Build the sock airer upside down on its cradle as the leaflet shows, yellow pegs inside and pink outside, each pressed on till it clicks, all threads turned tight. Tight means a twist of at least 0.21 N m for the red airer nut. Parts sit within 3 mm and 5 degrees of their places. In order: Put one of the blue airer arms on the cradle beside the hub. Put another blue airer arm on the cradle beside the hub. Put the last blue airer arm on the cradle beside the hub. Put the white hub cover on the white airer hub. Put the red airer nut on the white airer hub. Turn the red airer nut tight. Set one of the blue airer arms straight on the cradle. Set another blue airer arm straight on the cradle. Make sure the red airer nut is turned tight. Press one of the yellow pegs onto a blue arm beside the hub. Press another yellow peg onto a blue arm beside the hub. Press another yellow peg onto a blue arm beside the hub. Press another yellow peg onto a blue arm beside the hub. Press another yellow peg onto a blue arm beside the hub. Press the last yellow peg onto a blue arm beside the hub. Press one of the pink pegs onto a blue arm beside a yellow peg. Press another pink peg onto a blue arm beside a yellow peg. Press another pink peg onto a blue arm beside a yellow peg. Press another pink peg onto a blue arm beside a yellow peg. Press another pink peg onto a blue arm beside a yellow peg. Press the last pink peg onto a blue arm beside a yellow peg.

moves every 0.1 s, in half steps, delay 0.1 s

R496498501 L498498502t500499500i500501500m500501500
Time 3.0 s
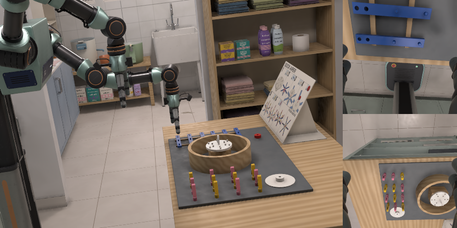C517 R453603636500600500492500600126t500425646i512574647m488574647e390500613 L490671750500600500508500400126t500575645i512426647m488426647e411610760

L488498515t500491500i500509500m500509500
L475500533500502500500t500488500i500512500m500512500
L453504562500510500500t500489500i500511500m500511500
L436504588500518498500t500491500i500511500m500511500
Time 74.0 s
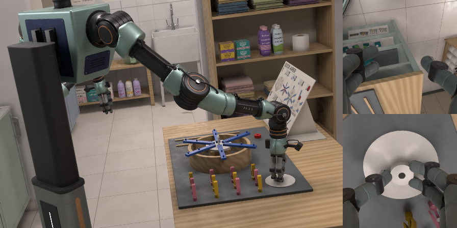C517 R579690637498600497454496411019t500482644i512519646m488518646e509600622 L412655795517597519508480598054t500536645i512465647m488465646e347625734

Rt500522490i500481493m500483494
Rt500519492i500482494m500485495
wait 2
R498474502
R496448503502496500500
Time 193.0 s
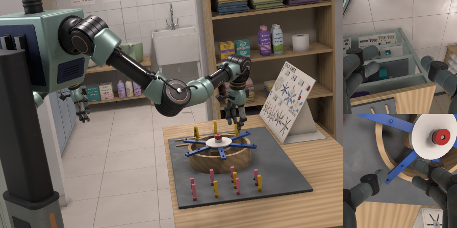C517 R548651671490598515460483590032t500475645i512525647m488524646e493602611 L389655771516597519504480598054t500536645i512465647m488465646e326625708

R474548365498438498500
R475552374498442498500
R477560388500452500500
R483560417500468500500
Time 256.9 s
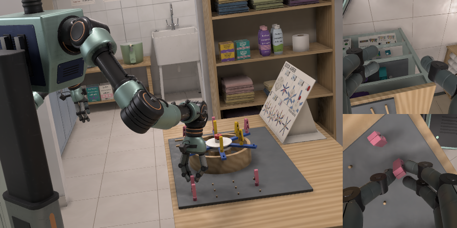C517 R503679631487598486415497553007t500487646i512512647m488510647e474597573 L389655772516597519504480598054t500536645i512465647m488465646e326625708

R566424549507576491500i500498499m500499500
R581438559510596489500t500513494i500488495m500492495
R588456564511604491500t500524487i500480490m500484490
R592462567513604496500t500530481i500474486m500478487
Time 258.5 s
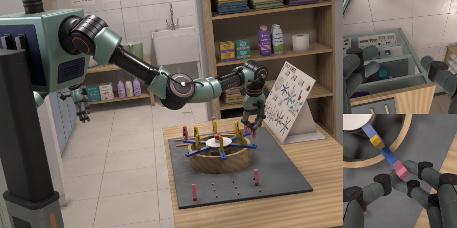C517 R565655676497596529589489545000t500493643i512512647m488497641e497598618 L389655772516597519504480598054t500536645i512465647m488465646e326625708

hold
hold
R496508499498506500500
R492516497498510500500t500524486i500470484
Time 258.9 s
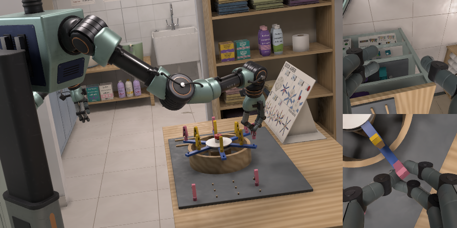C517 R564656675498596529588488546000t500493643i512512647m488497641e497598618 L389655772516597519504480598054t500536645i512465647m488465646e326625708

R492520497498508500500
R494516497
R496514497
R496514497
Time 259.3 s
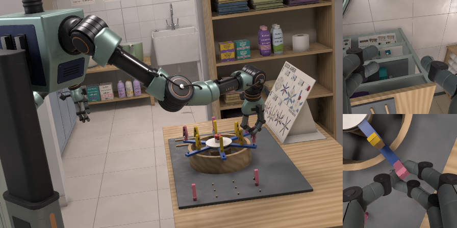C517 R564660675499596528590489541000t500493643i512512647m488497641e496600618 L389655772516597519504480598054t500536645i512465647m488465646e326625708

R498516498500502502500
R496518497
R496520497498500502500
R497524496
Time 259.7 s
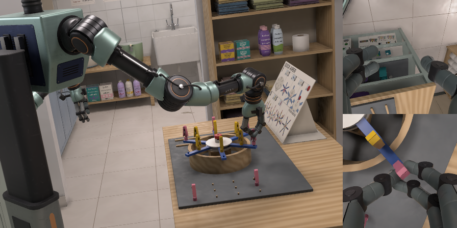C517 R564662675499596528591489541000t500493643i512512647m488497641e496600619 L388655772516597519504480598054t500536645i512465647m488465646e326625708

R499522496498500502500
hold
hold
Rt500523487i500469483
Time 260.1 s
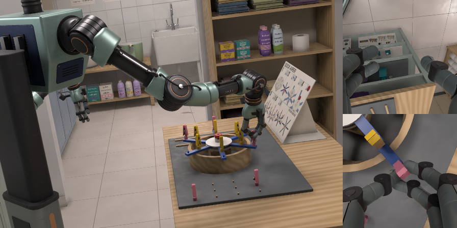C517 R564663675499596528591490541000t500493643i512512647m488497641e496600620 L388655772516597519504480598054t500536645i512465647m488465646e326625708

hold
hold
R496506499t500518490i500476488m500491494
R496500499500500500500t500506497i500491497m500497498
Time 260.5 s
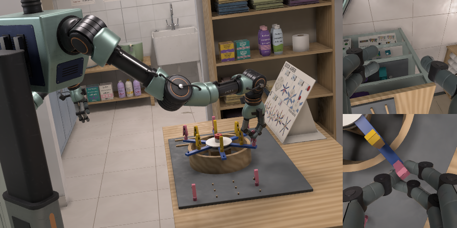C517 R564663675499596528591490541000t500493643i512512647m488497641e496600620 L388655772516597519504480598054t500536645i512465647m488465646e326625708

R498500500t500499500i500501500m500501500
R498498498t500498500i500502500m500502500
R496496499t500497500i500503500m500503500
R496492499t500496500i500504500m500504500
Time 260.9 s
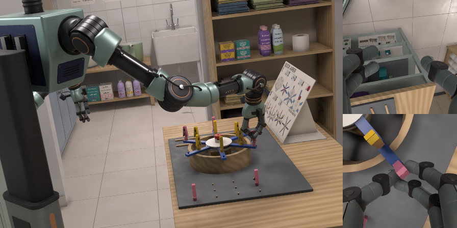C517 R564663675499596528591490541000t500491643i512514647m488499642e496600619 L389655772516597519504480598054t500536645i512465647m488465646e326625708

R496470499t500486501i500512499m500519503
R495444495500502500500t500487502i500510499m500521504
R481416479498510498500i500506500m500519504
R459408460496522499500t500495501m500511502
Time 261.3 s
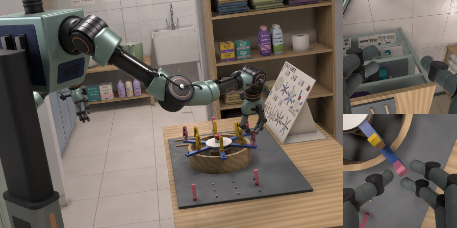C517 R564658675499596528591490540020t500480644i512523647m488512644e496599617 L389655772516597519504480598054t500536645i512465647m488465646e326625708

R432428436490534501500
R410462417482542502500m500503501
R395494407473546503500
R393514409466548501500
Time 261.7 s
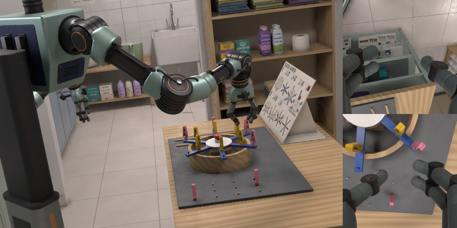C517 R552644663505598520597491521031t500476645i512524647m488523646e495592593 L389655772516597519504480598054t500536645i512465647m488465646e326625708

R393530409462550499500
R395538409460552495500
R395544407463552491500
R397548408467550488500
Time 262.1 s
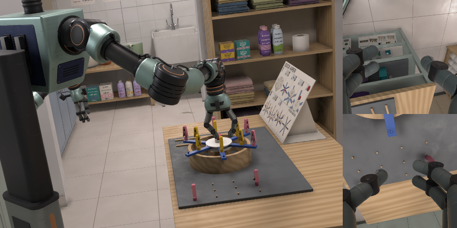C517 R531650644509599492599490489031t500475645i512524647m488524647e492581577 L389655772516597519504480598054t500536645i512465647m488465646e326625708

R400554406476548485500
R405558411484546484500
R416562420492538485500
R434562439495524489500
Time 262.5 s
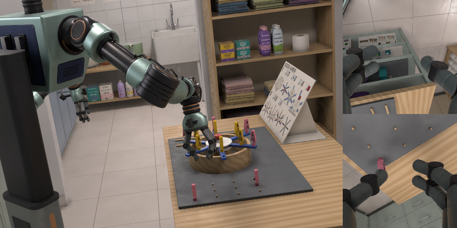C517 R511661626513595471588476459031t500475645i512524647m488524647e484580569 L389655772516597519504480598054t500536645i512465647m488465646e326625708

R457554462497512494500
R478540483497506496500
R493522495
hold
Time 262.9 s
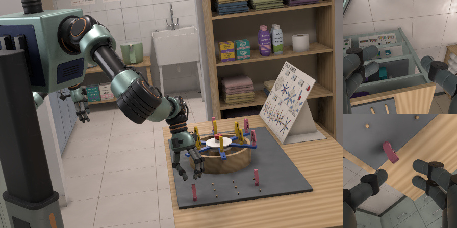C517 R501672617515593467581470450031t500475645i512524647m488524647e471589565 L389655772516597519504480598054t500536645i512465647m488465646e326625708

R498500500
hold
R498500500t500502500i500497500m500497500
R498512500500498500500t500504500i500494500m500495500
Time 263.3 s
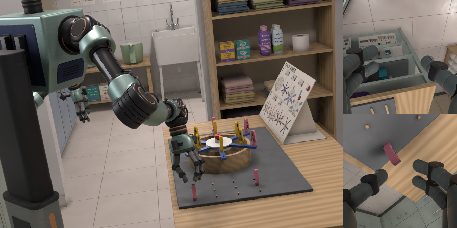C517 R501673617515593467581469450031t500475645i512524647m488524647e469591565 L389655772516597519504480598054t500536645i512465647m488465646e326625708

R500526498t500504500m500495500
R500534498t500504501i500494500m500494500
R500534500t500504501i500494500m500494500
R498526500t500505500i500494500m500494500
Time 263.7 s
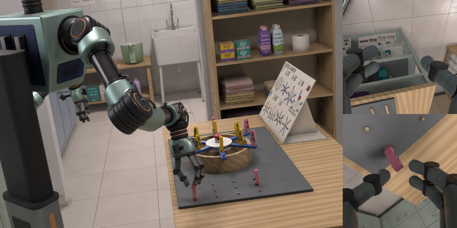C517 R501678617515593467581469450022t500479645i512519647m488519647e464596567 L389655772516597519504480598054t500536645i512465647m488465646e326625708

R498512500t500506500i500494500m500494500
R498504500t500506500i500494500m500494500
Rt500506500i500494500m500494500
Rt500506500i500494500m500494500
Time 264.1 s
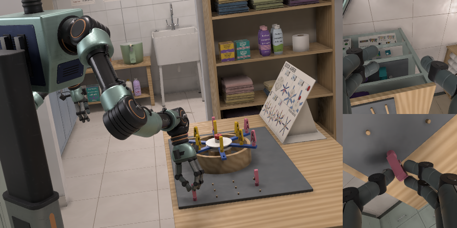C517 R501681617515593467581469451009t500485646i512512647m488512647e460600569 L389655772516597519504480598054t500536645i512465647m488465646e326625708

Rt500500499i500499499m500494499
Rt500510495i500490495m500493496
R498486498502498500500t500522488i500480490m500486492
R500468500504496503500t500532480i500473485m500479487
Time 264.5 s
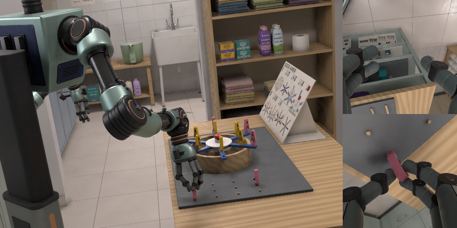C517 R501681617515593467581469451003t500488646i512511647m488505646e460600569 L389655772516597519504480598054t500536645i512465647m488465646e326625708

R501446510507482507500i500472485m500483490
R499434524508462513500t500527482i500471484
R496432542506440515500t500526483i500470484m500489493
R496438562504420517500t500526484
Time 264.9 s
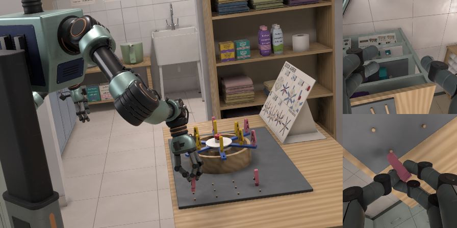C517 R502672619515595473589475461000t500493644i512512647m488496641e473586564 L389655772516597519504480598054t500536645i512465647m488465646e326625708

R495444580506404515500
R497456584509402511500
R497464586513402508500
R499470587516402504500
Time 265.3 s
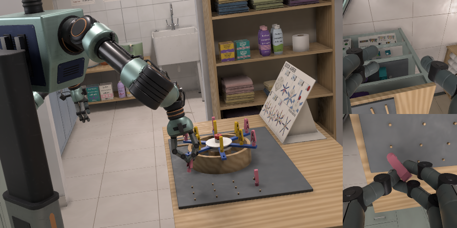C517 R502661634518598487597485521000t500493644i512512647m488496641e482580566 L389655772516597519504480598054t500536645i512465647m488465646e326625708

R499474587518400498500
R499478587523402495500
R499480585526406489500
R499482585526410483500i500469483
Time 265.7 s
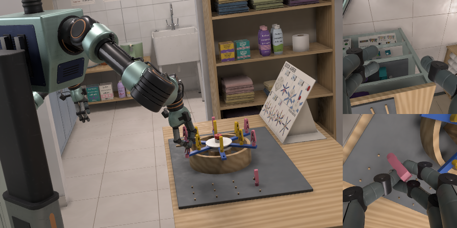C517 R502656653518598513562479576000t500493644i512512647m488496641e483582568 L389655772516597519504480598054t500536645i512465647m488465646e326625708

R498488578523424481500
R497494566514450484500
R497498554506472489500
R495506534501486494500
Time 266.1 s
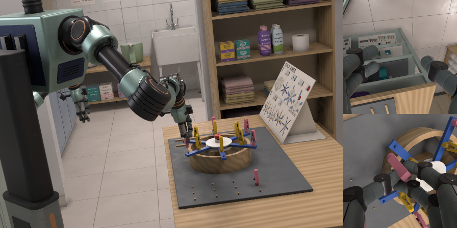C517 R502654668516593534517463591000t500493644i512512647m488496641e477591571 L389655772516597519504480598054t500536645i512465647m488465646e326625708

R496512516
R498510502498500498500t500525485i500469482
hold
hold
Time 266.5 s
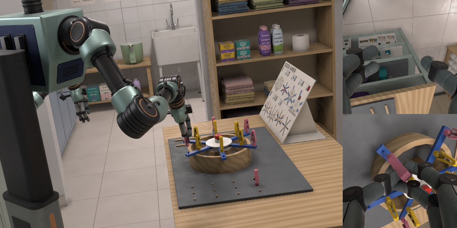C517 R502655674516592536507462592000t500493644i512512647m488496641e468604577 L389655772516597519504480598054t500536645i512465647m488465646e326625708

hold
R499508496500496500500
R499518494500492500500
R499522494
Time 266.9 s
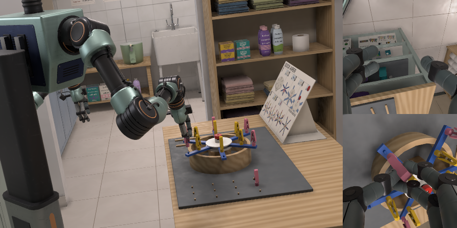C517 R502656674516592536506462592000t500492644i512512647m488496641e468604577 L389655772516597519504480598054t500536645i512465647m488465646e326625708

R497518496500496502500
R498516498
R498514498500500500500
R498514498
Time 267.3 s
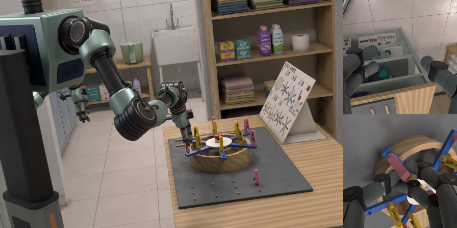C517 R502661673514592537504463593000t500492644i512512647m488496641e466605577 L389655772516597519504480598054t500536645i512465647m488465646e326625708

R499516494498502500500i500468481
R501520494
R503522494t500523486i500467481
R503520494498500502500
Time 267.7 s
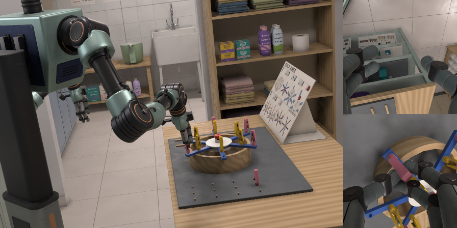C517 R502662673515592537504462593000t500493643i512513647m488496641e464606578 L388655772516597519504480598054t500536645i512465647m488465646e326625708

hold
hold
R501512496
Rt500517491i500474487m500491495
R500506498t500506498i500490497m500497499
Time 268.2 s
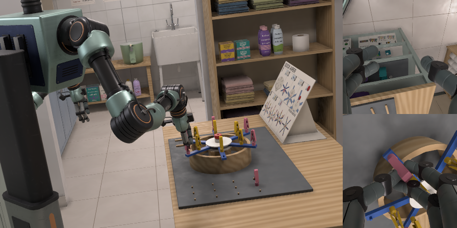C517 R502663673514592537504462593000t500493643i512513647m488496641e464607578 L388655772516597519504480598054t500536645i512465647m488465646e326625708

R498502500500500500500t500499500i500501500m500501500
R498500500t500498500i500502500m500502500
R498498500t500497500i500503500m500503500
Rt500496500i500503500m500504500
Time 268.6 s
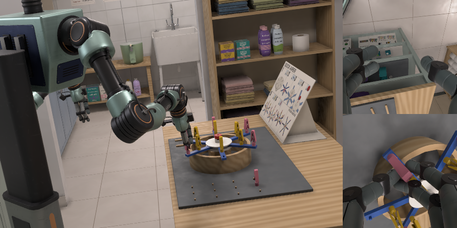C517 R502663673514592537504462593000t500491644i512515648m488498641e464606578 L389655772516597519504480598054t500536645i512465647m488465646e326625708

R498492500t500487501i500510499m500519503
R498472498502500500500t500487501i500510499m500521504
R503452494504504503500t500489501i500506499m500519504
R521448481501516508500t500494501m500512503
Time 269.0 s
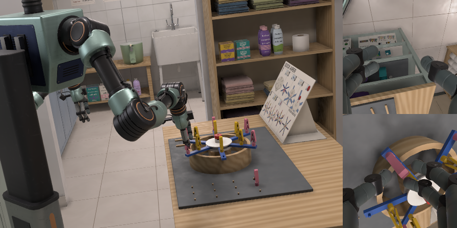C517 R502660673514592538504462592023t500479645i512524647m488515644e466605577 L389655772516597519504480598054t500536645i512465647m488465646e326625708

R541456467496530514500
R558470455489550519500
R572486447483572522500
R580500442481588522500m500501500
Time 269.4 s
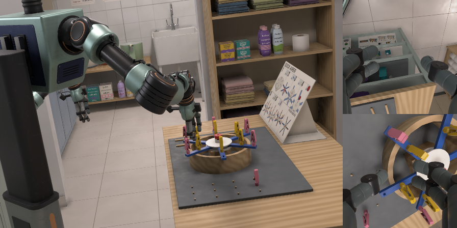C517 R511652666513595530532467589031t500476645i512524647m488523647e484585572 L389655772516597519504480598054t500536645i512465647m488465646e326625708

R581510438481594518500
R581516436486596516500
R581520434490598515500
R586524433496598512500
